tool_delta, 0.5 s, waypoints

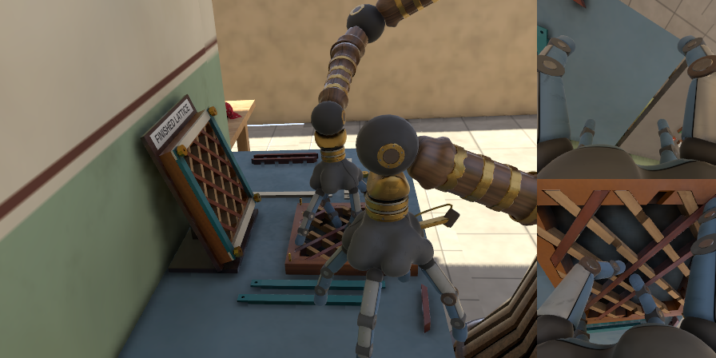R 130 675 1148, 8 99 -7, 59 -11 -80, 17, tips 0 -16 178, 136 1 166, 0 20 179, -141 1 162. L 136 543 641, 0 100 0, 89 0 -46, 195, tips 0 110 179, 110 0 179, 0 -110 179, -110 0 179. Base. Camera 713, -4 42 91, 100 9 0

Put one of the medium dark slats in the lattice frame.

R525441447501499508502t500497501i506499495m500499500r495499496 B500500500
